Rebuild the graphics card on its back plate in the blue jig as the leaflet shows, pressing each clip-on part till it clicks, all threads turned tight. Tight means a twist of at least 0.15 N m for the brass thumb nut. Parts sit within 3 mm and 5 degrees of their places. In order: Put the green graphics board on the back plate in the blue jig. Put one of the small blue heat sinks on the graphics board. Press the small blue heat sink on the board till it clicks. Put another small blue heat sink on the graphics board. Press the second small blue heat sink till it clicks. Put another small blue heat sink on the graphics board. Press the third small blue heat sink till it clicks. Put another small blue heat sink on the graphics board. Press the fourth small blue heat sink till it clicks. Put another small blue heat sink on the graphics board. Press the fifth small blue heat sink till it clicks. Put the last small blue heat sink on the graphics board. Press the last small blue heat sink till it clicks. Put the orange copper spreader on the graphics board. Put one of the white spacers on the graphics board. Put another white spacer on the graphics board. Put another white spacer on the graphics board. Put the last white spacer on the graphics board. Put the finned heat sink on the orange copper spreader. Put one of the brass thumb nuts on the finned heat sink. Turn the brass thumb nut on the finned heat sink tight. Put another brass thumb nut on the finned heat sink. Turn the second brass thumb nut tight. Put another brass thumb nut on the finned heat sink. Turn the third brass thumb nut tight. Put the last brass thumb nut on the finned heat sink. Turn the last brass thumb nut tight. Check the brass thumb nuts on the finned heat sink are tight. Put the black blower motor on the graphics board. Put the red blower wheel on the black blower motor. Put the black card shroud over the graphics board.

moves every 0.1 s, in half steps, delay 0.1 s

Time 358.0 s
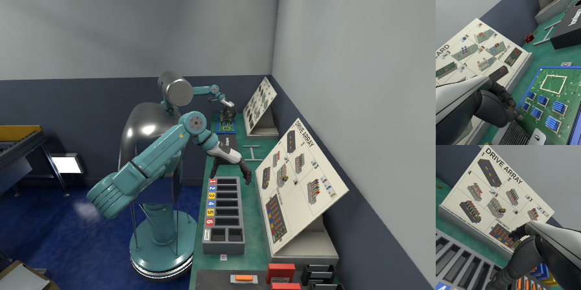C531 R505615388500600500598500482096t515488623i521606624m504606625e428599352 L516661615513599494410514541007t522464623i523444624m507439625e420618617

Lt494491497i500502499m499507497
Lt499499500i499500500m500501500
L501496506t500501500i499498500m500499500
Lt499501500i499498500m501498500
L500488504t498502500i500498500
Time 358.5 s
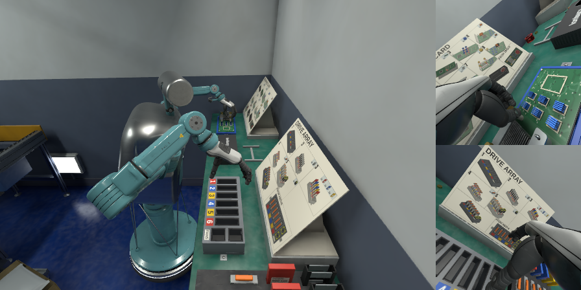C531 R505615388500600500598500482096t515488623i521606624m504606625e428599352 L516660615513599494410514541011t524465623i523442624m506438626e420618617

L499472503t498502500i500498500m500498500
L502464495t496508500i500492500m500493499
L504470482501502502500t494509501i500491501m500494500
L512480462501504502500m500495500
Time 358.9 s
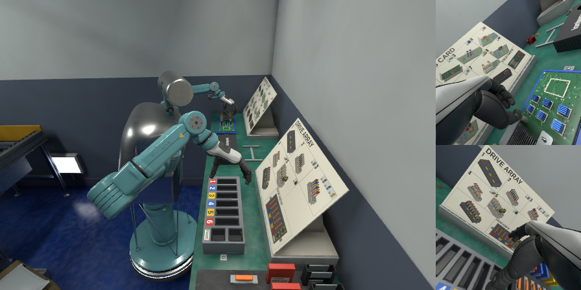C531 R505615388500600500598500482096t515488623i521606624m504606625e428599352 L517654614513599494410514541024t520472624i523435625m507432625e420617617

L519492436501506502500t496504501i501496501
L527498412502506504500
L532500391502508504500
L537500380502510504500t499500500i500499500
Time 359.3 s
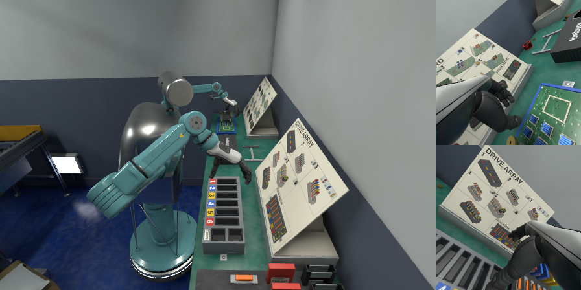C531 R505615388500600500598500482096t515488623i521606624m504606625e428599352 L521653600511599495411512545031t516476625i524431626m507430625e424616617

L539500374501510502500
L540500373501510502500e574478491
L541500375501510502500e584476484
L544498376502510504500e587472477
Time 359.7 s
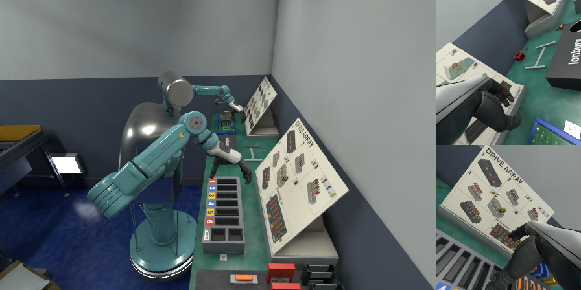C531 R505615388500600500598500482096t515488623i521606624m504606625e429599352 L530653571508600496415509552031t515476625i524430626m507430625e441612615

L547500377502510504500
L549500378501512502500
L553502380501510502500
L557500383501510502500e600478437
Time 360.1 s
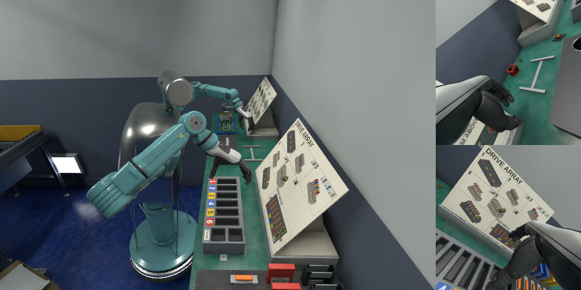C531 R505615388500600500598500482096t515488623i521606624m504606625e428598352 L540653546505600497419506558031t515476625i524430626m507430625e462608607

L559498384501510502500e600478423
L562498385501510502500e594486416
L567498386501510502500e587496408
L568502388503510501500e584500396
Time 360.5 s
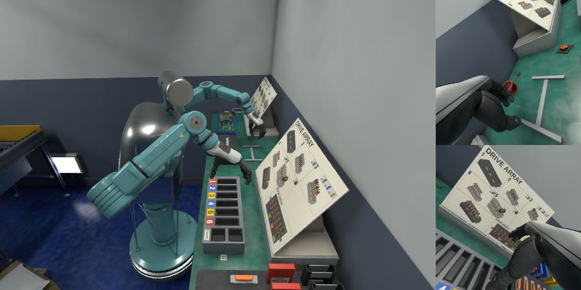C531 R505615388500600500598500482096t515488623i521606624m504606625e428598352 L551653524503600497423504564031t515476625i524430626m507430625e477604594

L571502389503510501500e574504387
L570498392503510501500e565510378
L569498394503510501500e554518369
L563504404503508501500e541522366
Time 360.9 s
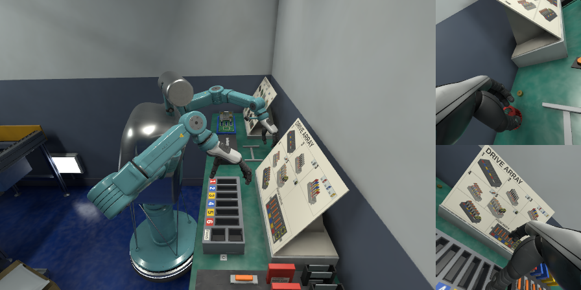C531 R505615388500600500598500482096t515488623i521606624m504606625e429599352 L565653501500600499428501569031t515476625i524430626m507430625e494605570

L553514421502506499500e527524378
L538524447499506498500e516526409
L520536474
L510534493
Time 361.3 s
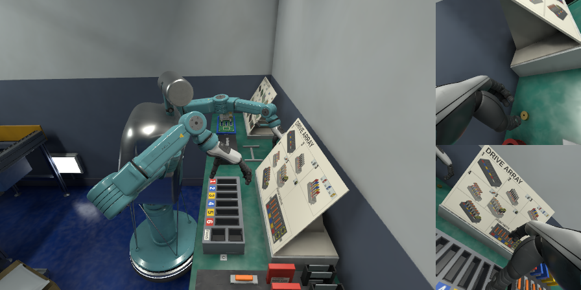C531 R505615388500600500598500482096t515488623i521606624m504606625e429599352 L575657486499600500431500573031t515476625i524430626m507430625e500610545

L504520500
hold
hold
hold
L499512503
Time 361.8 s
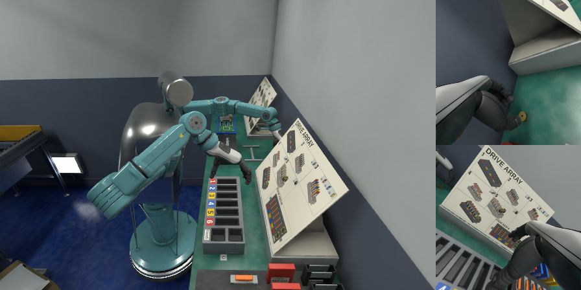C531 R505615388500600500598500482096t515488623i521606624m504606625e428599352 L576660486500600500431500573031t515476625i524430626m507430625e500613543

L499524503
L500540504501500502500
L502546504
L501544502
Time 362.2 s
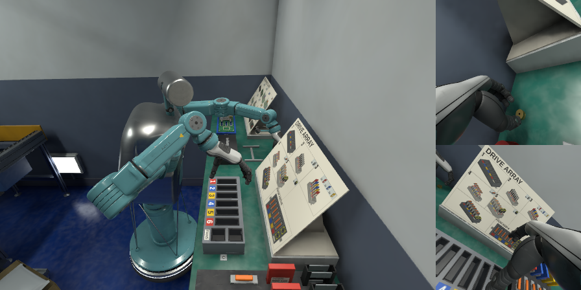C531 R505615388500600500598500482096t515488623i521606624m504606625e428599352 L575666486500600500431500573031t515476625i524430626m507430625e500617543

L501532502
L500518500
L500506500
hold
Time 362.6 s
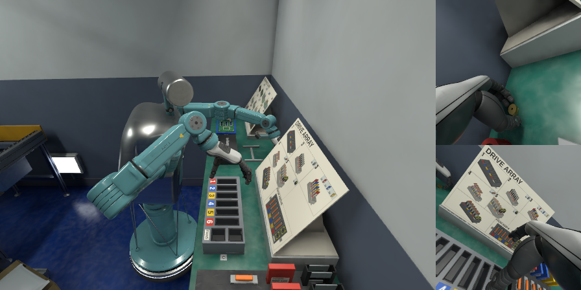C531 R505615388500600500598500482096t515488623i521606624m504606625e428599352 L576672487500600500431500573032t515476625i524430625m507430625e500620543

hold
Lt500494500i500505500m500505500
hold
Li500506500m500505500
Lt500493500i500506500m500505500
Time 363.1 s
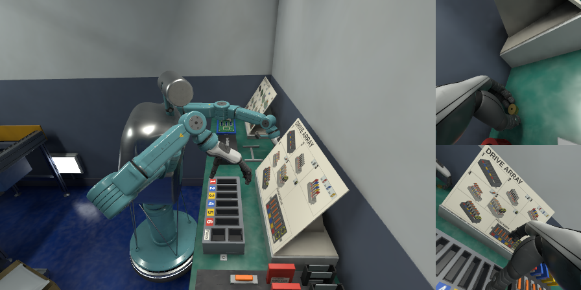C531 R505615388500600500598500482096t515488623i521606624m504606625e428599352 L575672487500600500431500573025t515474625i524434626m507434625e500619543

Li500506500m500505500
Lt500493499i500506500m500505500
Lt500491499i500506500m500506500
Lt500495498i500502499m500501499
